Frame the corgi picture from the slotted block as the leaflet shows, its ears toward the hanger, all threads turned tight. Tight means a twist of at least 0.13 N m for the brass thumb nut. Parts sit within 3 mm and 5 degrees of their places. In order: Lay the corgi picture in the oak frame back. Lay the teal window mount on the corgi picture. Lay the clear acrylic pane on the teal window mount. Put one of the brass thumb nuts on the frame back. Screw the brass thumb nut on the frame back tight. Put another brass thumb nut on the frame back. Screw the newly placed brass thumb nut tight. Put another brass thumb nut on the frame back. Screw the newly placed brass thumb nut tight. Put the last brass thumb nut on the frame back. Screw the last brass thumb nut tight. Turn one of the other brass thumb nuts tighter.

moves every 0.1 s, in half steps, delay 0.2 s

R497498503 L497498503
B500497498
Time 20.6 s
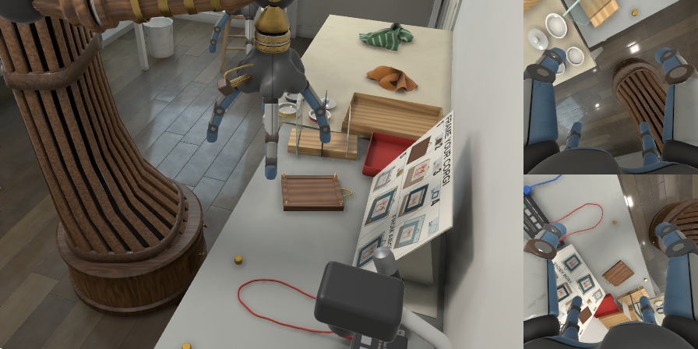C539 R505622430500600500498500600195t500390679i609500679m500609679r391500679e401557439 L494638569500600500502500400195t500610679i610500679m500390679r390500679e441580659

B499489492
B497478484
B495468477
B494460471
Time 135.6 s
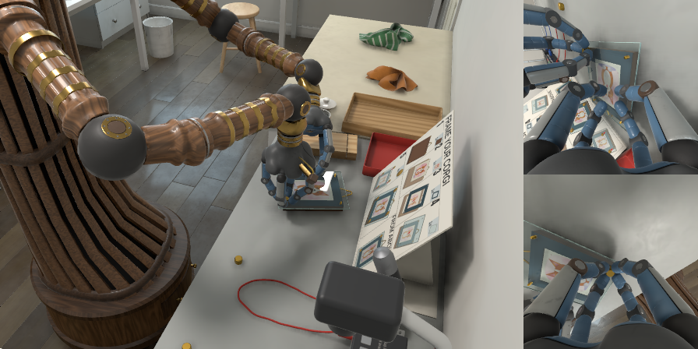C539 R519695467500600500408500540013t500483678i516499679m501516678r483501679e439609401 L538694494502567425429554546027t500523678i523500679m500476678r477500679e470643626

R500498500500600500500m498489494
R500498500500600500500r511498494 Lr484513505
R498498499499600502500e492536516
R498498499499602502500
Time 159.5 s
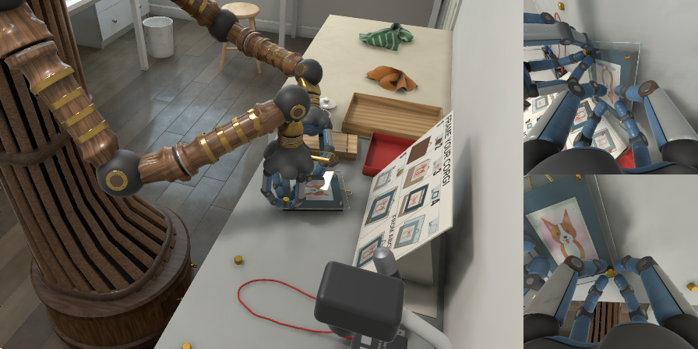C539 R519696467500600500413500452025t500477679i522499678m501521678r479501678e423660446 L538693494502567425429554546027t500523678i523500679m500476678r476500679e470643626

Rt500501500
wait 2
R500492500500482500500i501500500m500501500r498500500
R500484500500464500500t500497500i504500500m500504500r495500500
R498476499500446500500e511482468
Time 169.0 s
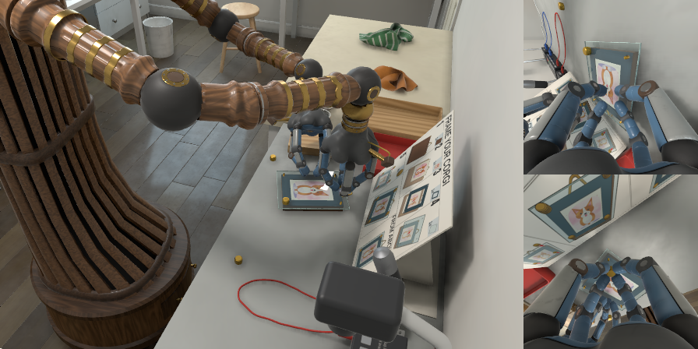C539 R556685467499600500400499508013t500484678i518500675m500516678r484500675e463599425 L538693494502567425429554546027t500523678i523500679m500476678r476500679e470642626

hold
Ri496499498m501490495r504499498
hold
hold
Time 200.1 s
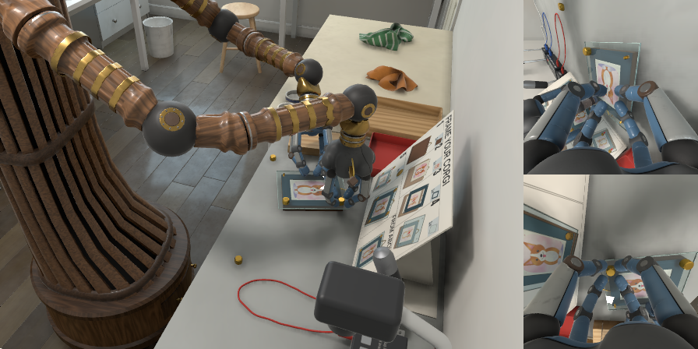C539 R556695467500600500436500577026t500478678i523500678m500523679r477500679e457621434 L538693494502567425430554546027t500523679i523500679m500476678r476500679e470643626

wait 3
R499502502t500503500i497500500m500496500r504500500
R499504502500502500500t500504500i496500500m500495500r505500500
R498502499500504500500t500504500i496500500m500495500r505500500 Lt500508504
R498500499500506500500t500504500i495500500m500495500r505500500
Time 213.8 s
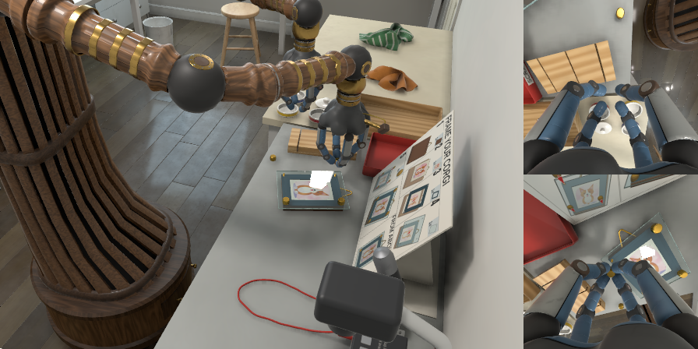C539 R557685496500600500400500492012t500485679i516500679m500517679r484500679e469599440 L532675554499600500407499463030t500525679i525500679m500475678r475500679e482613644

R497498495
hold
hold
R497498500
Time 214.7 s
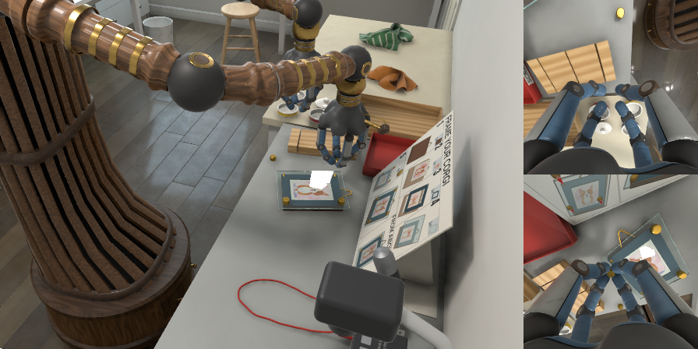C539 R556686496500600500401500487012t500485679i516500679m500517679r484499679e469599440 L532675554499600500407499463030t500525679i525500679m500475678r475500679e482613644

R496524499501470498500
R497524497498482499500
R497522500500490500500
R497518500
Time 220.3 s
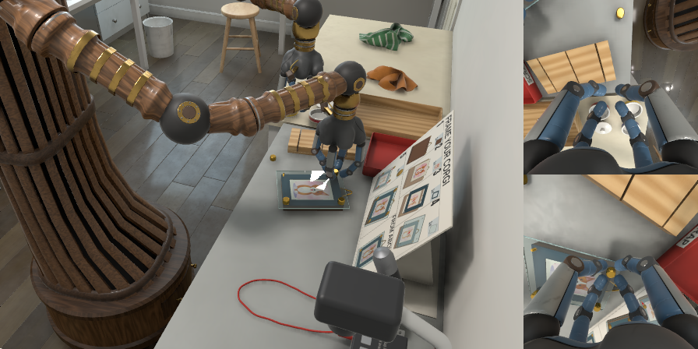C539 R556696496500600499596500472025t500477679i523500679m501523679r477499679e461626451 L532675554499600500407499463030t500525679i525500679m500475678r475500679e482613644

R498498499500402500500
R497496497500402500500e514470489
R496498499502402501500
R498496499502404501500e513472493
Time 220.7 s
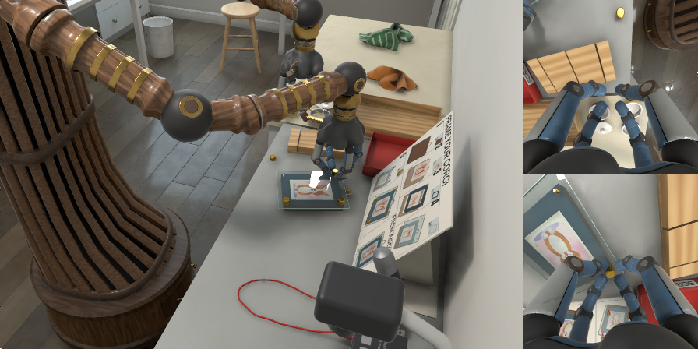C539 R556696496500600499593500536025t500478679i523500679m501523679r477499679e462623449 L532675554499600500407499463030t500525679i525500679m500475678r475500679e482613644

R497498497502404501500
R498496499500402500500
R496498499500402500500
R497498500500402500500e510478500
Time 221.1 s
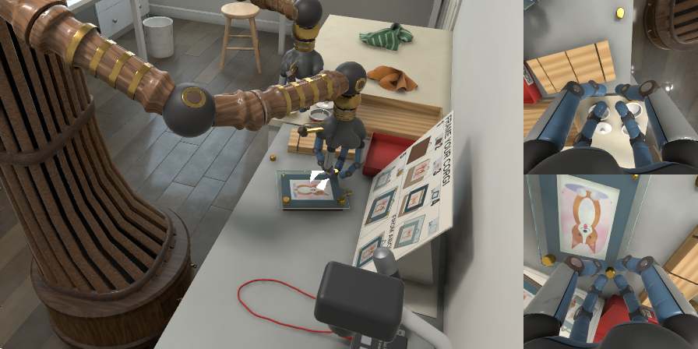C539 R556695496500600500544500590025t500478679i523500679m501523679r477499679e464617446 L532676554499600500407499463030t500525679i525500679m500475678r475500679e482613644

R498498499500402500500
R497498497500402500500
R497498497502402501500
R497498500502402501500e509480502
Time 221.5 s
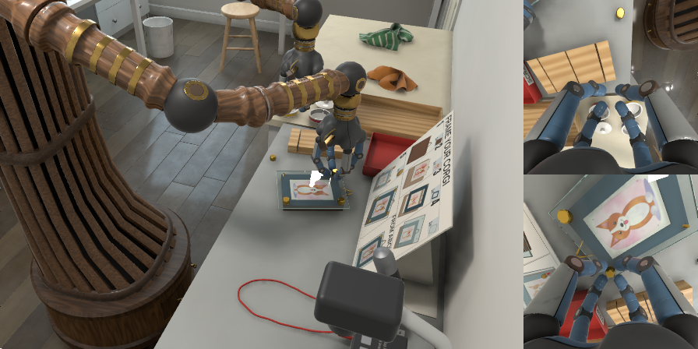C539 R556696496500600499463501593025t500478679i523500679m501523679r477499679e465613444 L532675554499600500407499463030t500525679i525500679m500475678r475500679e482613644

R497496500501404498500
R497496497501404498500
R497498497500402500500e509480505
R498498499500404500500t500501500i498500500m499498500r502501500e519456502
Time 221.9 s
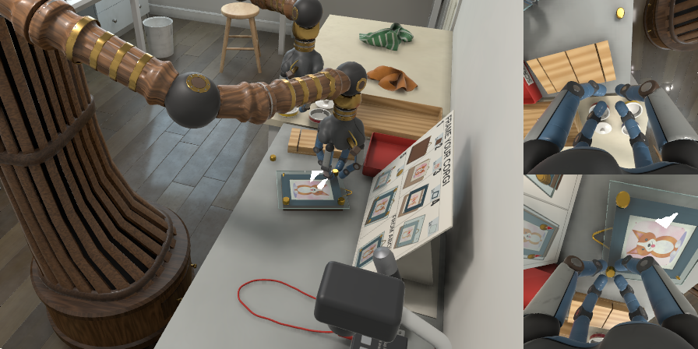C539 R556695496500600500414500551025t500478679i523500679m501523679r478499679e466610443 L532676554499600500407499463030t500525679i525500679m500475678r475500679e482613644

R498498499500436500500t500505500i495500500m499495500r505501500e516460503
Ri495500500m500495500r505500500
Rt500505500i495500500m500494500r506500500
R497498497500506500500t500505500i495500500m500494500r506500500
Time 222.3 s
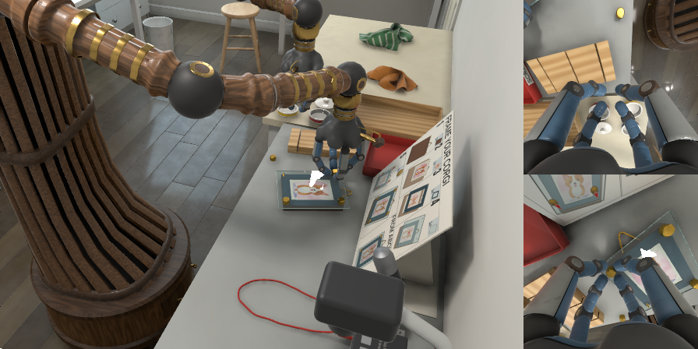C539 R556696496500600499401500488020t500481679i521500679m500520679r480500679e469603442 L532675554499600500407499463030t500525679i525500679m500475678r475500679e482613644

R497498497500514500500t500499500i497500500m500494500r506500500
R496498499500522500500t500503498i496500497m500496497r504500497
R497500500501552498500t500506496i491500494m500492494r508500494e491536514
R500498500501584498500t500510495i487501492m499489492r512500492e479572526
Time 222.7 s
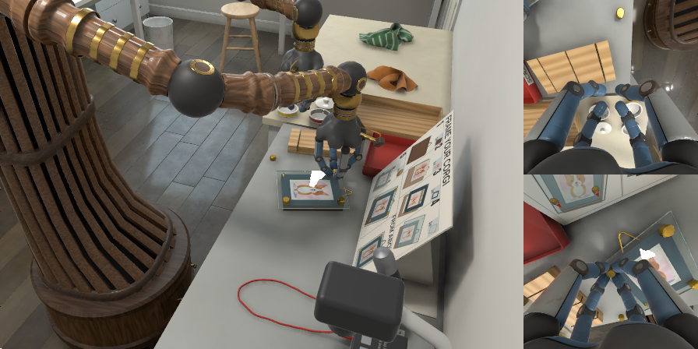C539 R556695496500600499400500493015t500482680i518500680m500516681r484500681e469603442 L532675554499600500407499463030t500525679i525500679m500475678r475500679e482613644

R498498499500598500500m499488493r512499493e473586540
R494498498500600500500e481566539
R494500498498600499500
R497498500498600499500
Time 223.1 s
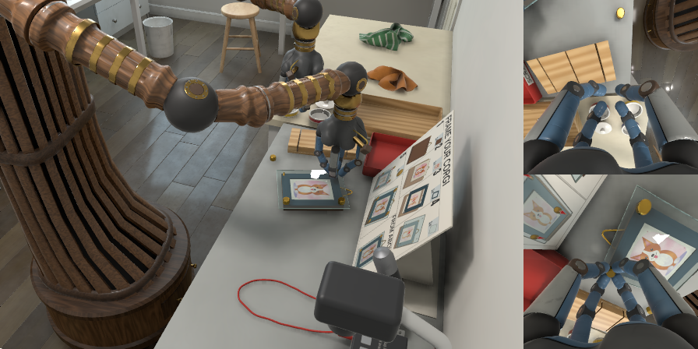C539 R556695496500600501411500545013t500483679i517500679m500516679r485500679e464616445 L532675554499600500407499463030t500525679i525500679m500475678r475500679e482613644

R497498500499600502500m500488494
R498498499500602500500
R498496499498602499500
R496496499500600500500e500510518
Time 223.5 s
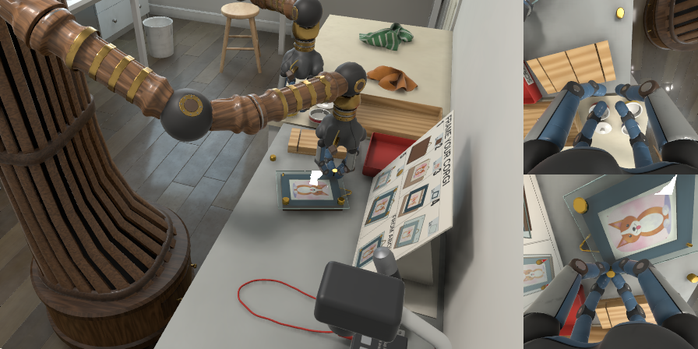C539 R556696496500600500476500597013t500483679i517500678m500516679r485500679e461624450 L532675554499600500407499463030t500525679i525500679m500475678r475500679e482613644

R496496499500600500500
R496498499500600500500
R497498500500600500500
R498498499500600500500
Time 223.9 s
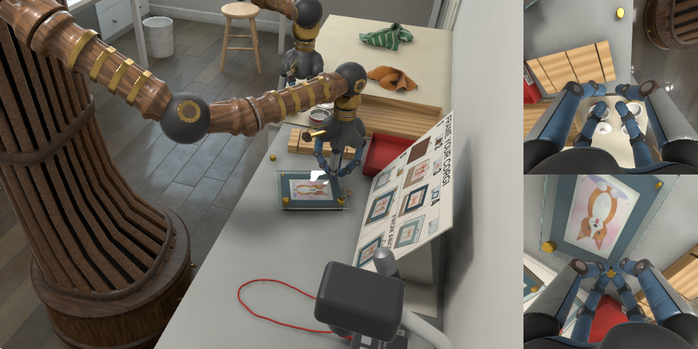C539 R556696496500600500541500591013t500483679i517500678m500516679r485500679e460626452 L532675554499600500407499463030t500525679i525500679m500475678r475500679e482613644

R497496497500600500500e502508520
R497496500498598499500
R497496500498594499500
R497498500500594500500
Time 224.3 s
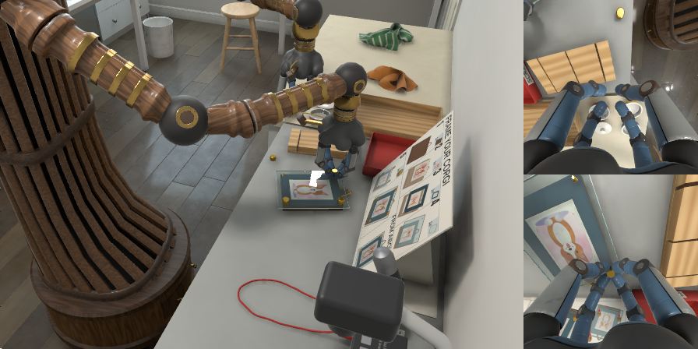C539 R556696496500600500593500537013t500483679i517500678m500516679r485500679e459630456 L532675554499600500407499463030t500525679i525500679m500475678r475500679e482613644

R498496499500598500500
R497498497500600500500
R497496497500600500500
R497496500498600499500
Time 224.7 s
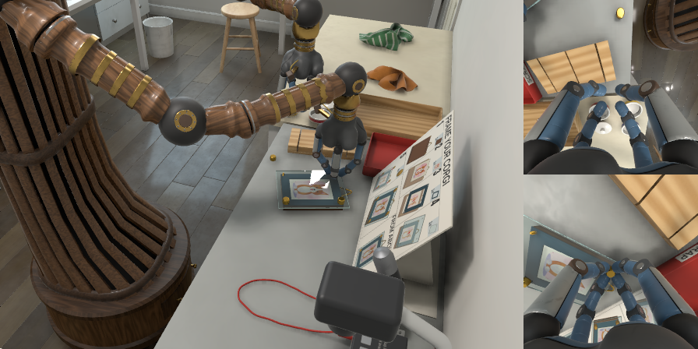C539 R556696496500600500590500457013t500483679i517500678m500516679r485500679e457634462 L532675554499600500407499463030t500525679i525500679m500475678r475500679e482613644

R497496500498600499500i488500494r511498494
R497496500498602499500
R497496500500602500500
R496498499500600500500e502500520
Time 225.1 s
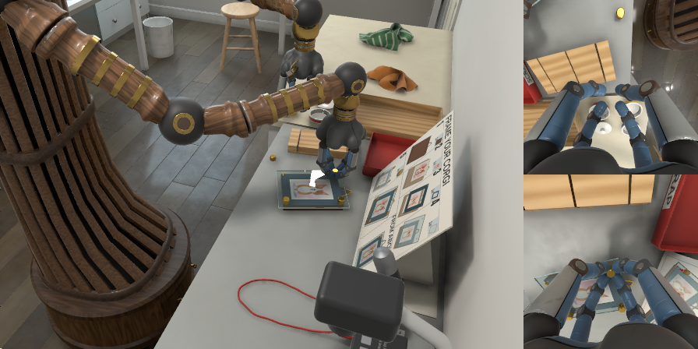C539 R556696496500600500535500406013t500483679i517500679m500516679r485500679e455637467 L532675554499600500407499463030t500525679i525500679m500475678r475500679e482613644

R497496497498600499500
R498496499498600499500
R497498500500600500500
R496498499500588500500
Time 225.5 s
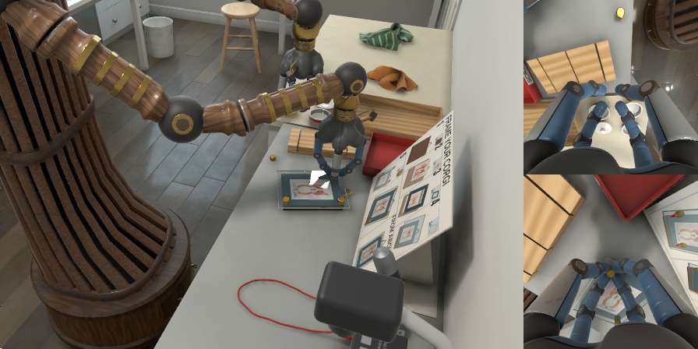C539 R556696496500600500460500408013t500483679i517500679m500516679r485500679e454639472 L532675554499600500407499463030t500525679i525500679m500475678r475500679e482613644

R496496499498550499500
hold
hold
R498496499500500500500
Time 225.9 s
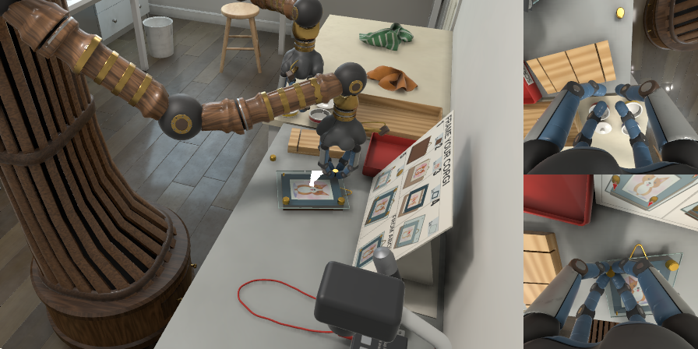C539 R555696496500600500421500439013t500483679i517500679m500515679r485500679e454640475 L532675554499600500407499463030t500525679i525500679m500475678r475500679e482613644

hold
Rt500506497i492500496m500492496r507499496
R497496497500498500500t500501499i498500499m500498499r502500499
R497496497500494500500t500499500i501500500m500501500r499500500
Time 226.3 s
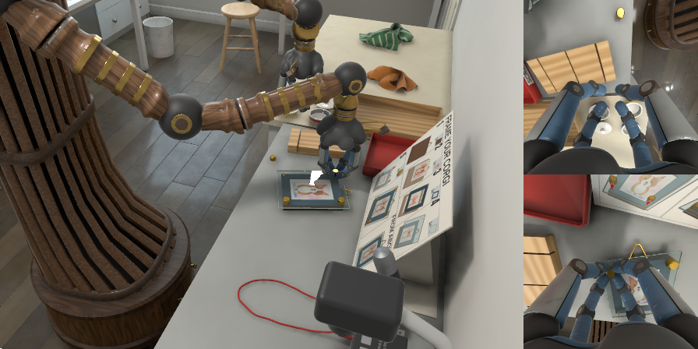C539 R556696496500600500421500439013t500483679i517500679m500515679r485500679e454640475 L532675554499600500407499463030t500525679i525500679m500475678r475500679e482613644

R498496499500484500500t500499500i501500500m500501500r499500500
R498498499500468500500t500498500i502500500m500502500r498500500
R497498497500436500500i502500499m500502499r498500499e508488481
R496498499500408500500t500496500i504500500m500505500r495500500
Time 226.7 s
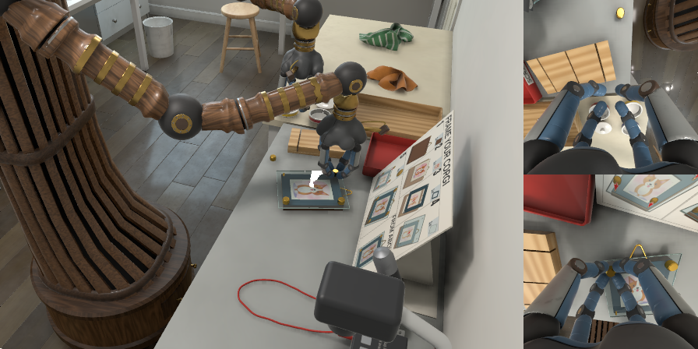C539 R556696496500600500424500435016t500481679i519500679m500517680r483500679e454640475 L532675554499600500407499463030t500525679i525500679m500475678r475500679e482613644

R497498497500398500500i503500500m500505500
R498498499502398501500
R498498499502398501500
R497498500503398500500e510484475
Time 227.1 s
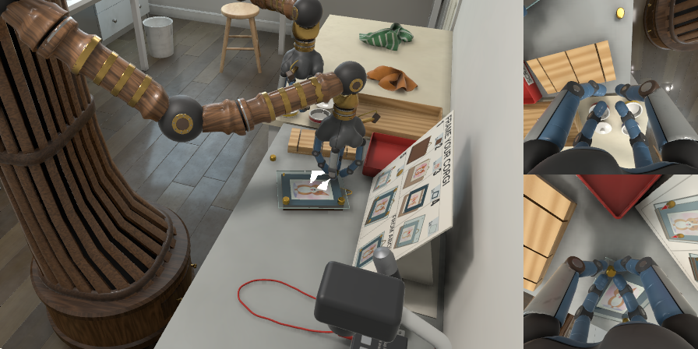C539 R556696496500600499485499401025t500477679i522500679m500522679r478500679e455638470 L532675554499600500407499463030t500525679i525500679m500475678r475500679e482613644

R497498497503398500500
R497498497500398500500
R497498497500398500500
R498496499502396501500
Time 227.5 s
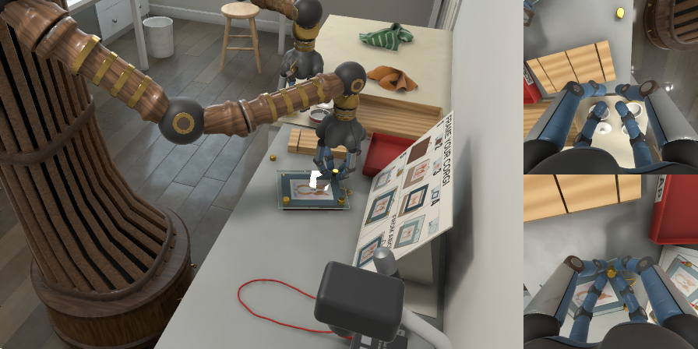C539 R556696496500600500559500419026t500477679i523500679m500523679r477500679e456636464 L532675554499600500407499463030t500525679i525500679m500475678r475500679e482613644

R498498499502396501500e515476479
R497498497500398500500
R497496497500398500500
R497498500502398501500
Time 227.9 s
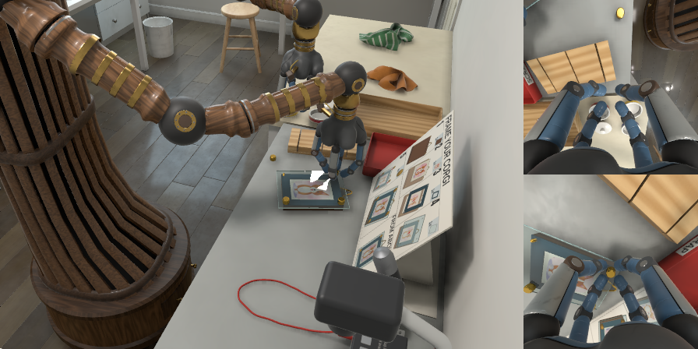C539 R556696496500600500597500475026t500477679i523500679m500523679r477500679e457634461 L532675554499600500407499463030t500525679i525500679m500475678r475500679e482613644

R498498499502398501500
R497498497502398501500e514474483
R497498497500400500500
R497496497501402498500
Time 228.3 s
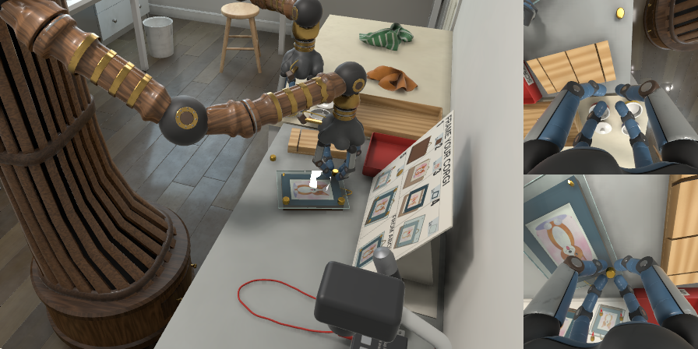C539 R556696496500600500581500558026t500477679i523500679m500523679r478500679e459629455 L532675554499600500407499463030t500525679i525500679m500475678r475500679e482613644

R497498500502402501500
R498498499500402500500
R498496499500402500500
R497498497500402500500e512476489
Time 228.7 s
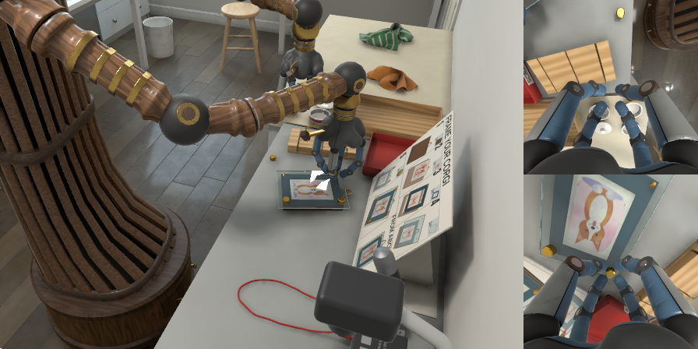C539 R555696496500600500528500596026t500477679i523500679m500523679r478500679e460627452 L532675554499600500407499463030t500525679i525500679m500475678r475500679e482613644

R496498499502402501500
R497496497502404501500
R496498499500404500500
R498498499501402498500
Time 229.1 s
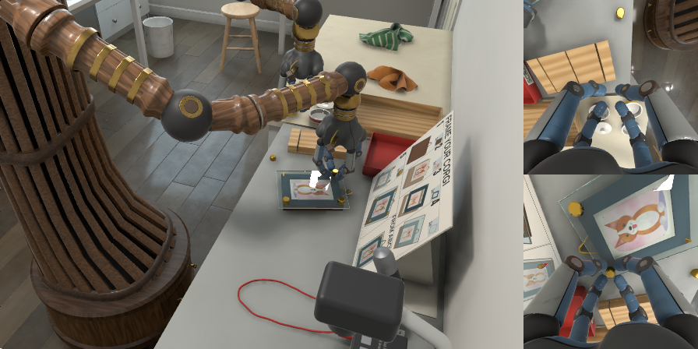C539 R556696496500600499456500590026t500477679i523500679m500523679r478499679e462623449 L532675554499600500407499463030t500525679i525500679m500475678r475500679e482613644

R498498499501402498500e511478493
R497498497500402500500t500501500m500499500r501500500
R497496497500428500500t500505500i495500500m500495500r505501500
hold
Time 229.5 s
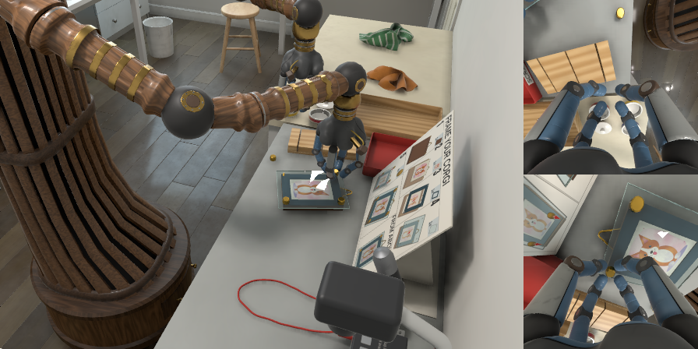C539 R556696496500600499404500527026t500477679i523500679m500523679r478499679e464618446 L532675554499600500407499463030t500525679i525500679m500475678r475500679e482613644

Rt500506500i495500500m500494500r506500500
R497498500502504501500t500501500i494500500m500494500r506500500
R497498500500510500500m500494499r501500499
R496498499500518500500t500503499i498500499m500498499r503500498
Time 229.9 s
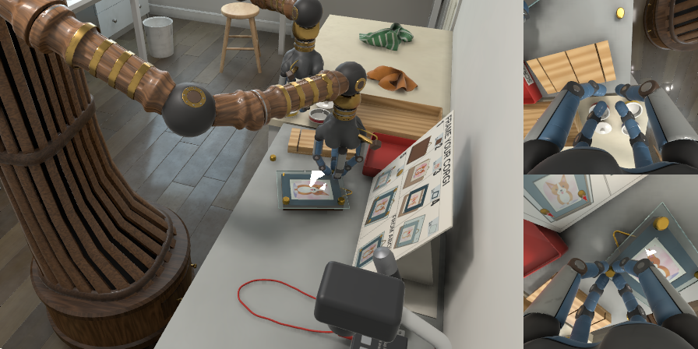C539 R556695496500600499400500505017t500482680i518500679m500518679r482500680e464617446 L532675554499600500407499463030t500525679i525500679m500475678r475500679e482613644

R497500497501542498500t500507497i494501496m500494496r508500496
R498500499500574500500t500510495i490501493m500490494r512499494
R497498500500592500500t500510495i488501493m500488493r514499493
R497498500500598500500m500488493
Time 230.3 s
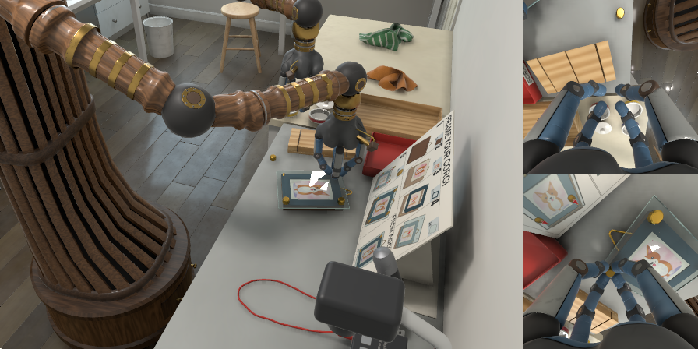C539 R556696496500600500404500530014t500483680i516500679m500516679r483501680e463619447 L532675554499600500407499463030t500525679i525500679m500475678r475500679e482613644

R496498499500600500500
R497498497500602500500m499488493
R497498497500602500500
R497498497498600499500
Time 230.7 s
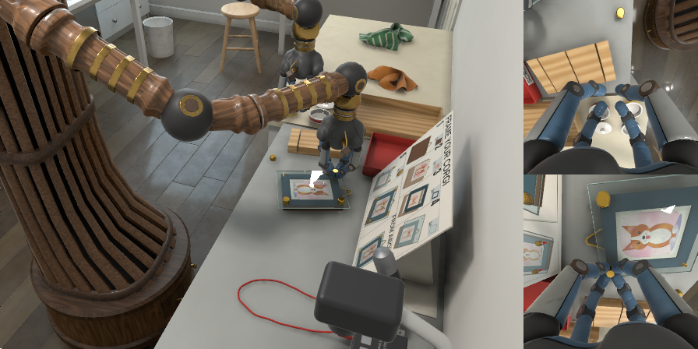C539 R556696496500600500450500587013t500483679i516500679m500516679r484501679e461624450 L532675554499600500407499463030t500525679i525500679m500475678r475500679e482613644

R498498499498600499500
R497498500500600500500
R496498499500600500500
R496498499500602500500e502506520
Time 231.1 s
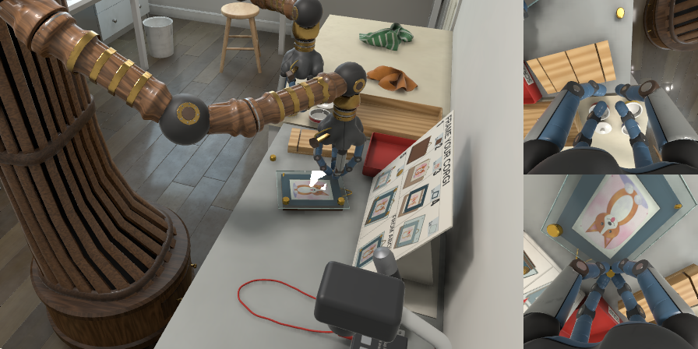C539 R556696496500600500524500597013t500484679i516500679m500516679r484501679e459629454 L532675554499600500407499463030t500525679i525500679m500475678r475500679e482613644

R497498500500602500500
R498496499500600500500
R498496499500600500500
R497498500500600500500
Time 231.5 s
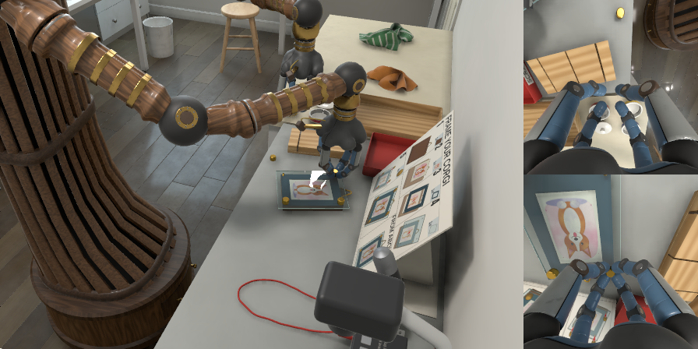C539 R556696496500600500585500553013t500484679i516500679m500516679r484501679e458632458 L532675554499600500407499463030t500525679i525500679m500475678r475500679e482613644

R497498500500600500500
R496496499498600499500e499506520
R497496497498600499500
R498498499500602500500
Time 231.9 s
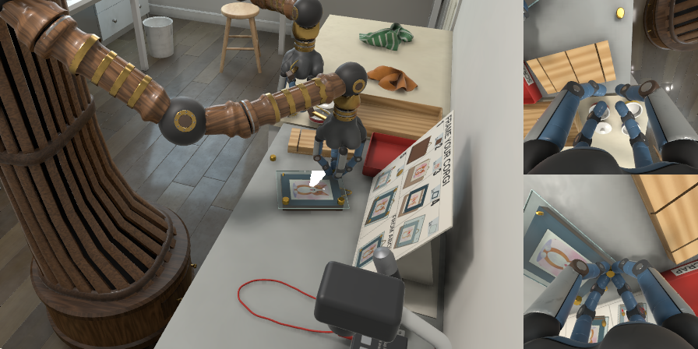C539 R556696496500600500599500489013t500484679i516500679m500516679r484501679e457634462 L532675554499600500407499463030t500525679i525500679m500475678r475500679e482613644

R497498500500602500500t500509495r513498493
R497496500498600499500
R497496500498600499500
R497496500500600497500e500504518
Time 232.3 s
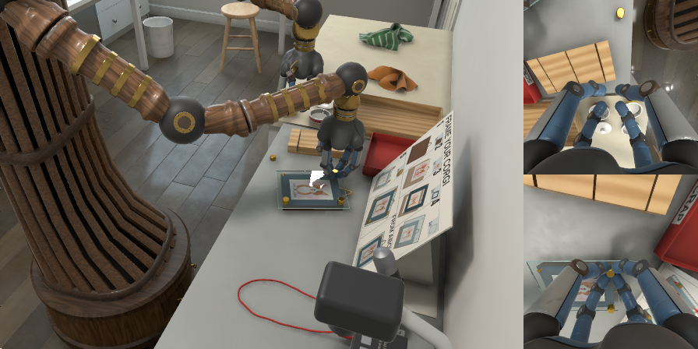C539 R556696496499600500556500417013t500484679i516500679m500516679r484501679e456637468 L532675554499600500407499463030t500525679i525500679m500475678r475500679e482613644

R497496497500600497500
R497496497500598500500
R497498500500594500500
R497498500498590499500
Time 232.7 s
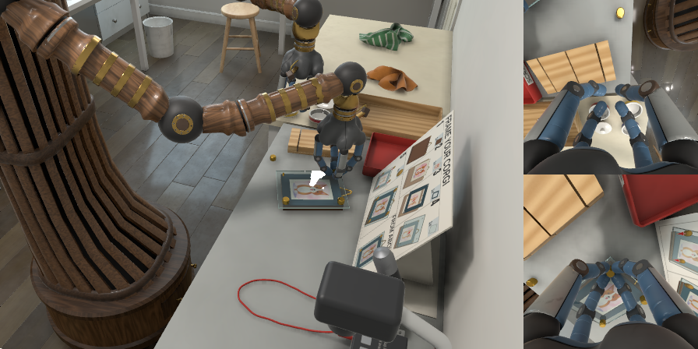C539 R556696496500600500484500401013t500484679i516500679m500516679r484501679e454639472 L532675554499600500407499463030t500525679i525500679m500475678r475500679e482613644

R496496499498592499500
R497496500500594500500
R498496499500566500500
R498498499498526499500
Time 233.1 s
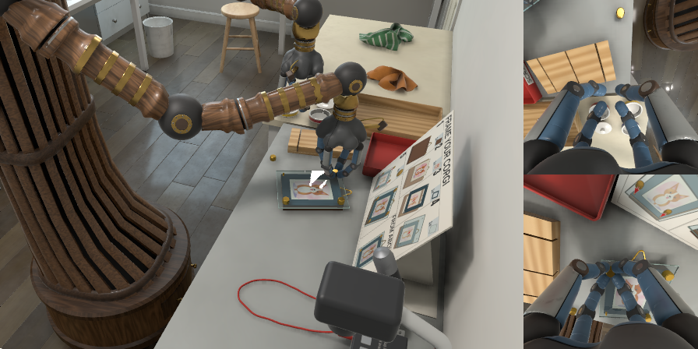C539 R555696496500600500423500436013t500484679i516500679m500516679r484501679e453640477 L532675554499600500407499463030t500525679i525500679m500475678r475500679e482613644

hold
hold
Rt500505497i493500496m499492496r508498496
R497496497500496500500t500501499i499500499m500499499r501500499
